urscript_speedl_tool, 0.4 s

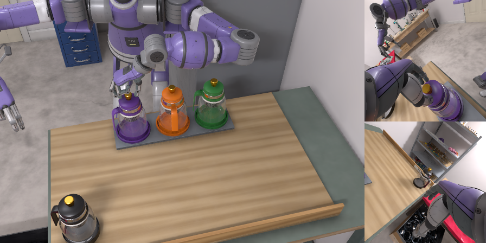R -523 872 814, -1 100 0, 55 0 -84, 87, tips 15 -4 125, 24 97 126, 6 98 125, -10 40 66. L -187 911 955, 0 100 0, 100 0 5, 39, tips 15 -20 124, 24 -74 125, 6 -74 125, -10 -40 65. Base. Camera 1125, 0 74 67, 100 0 0

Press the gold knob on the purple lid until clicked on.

speedl(in_tool([0.000, 0.000, 0.000, 0.00, 0.00, 0.00]), a=5) # right
rq_move(25) # right
set_thumb([0.000, 0.000, 0.000]) # right
set_index([0.000, 0.000, 0.000]) # right
set_middle([0.000, 0.000, 0.000]) # right
set_ring([0.000, 0.000, 0.000]) # right
speedl(in_tool([-0.013, 0.029, -0.067, 0.00, 0.00, -0.05]), a=5) # left
rq_move(152) # left
set_thumb([0.000, 0.000, 0.000]) # left
set_index([0.000, 0.000, 0.000]) # left
set_middle([0.000, 0.000, 0.000]) # left
set_ring([0.000, 0.000, 0.000]) # left
set_base([0.000, 0.000, 0.000])
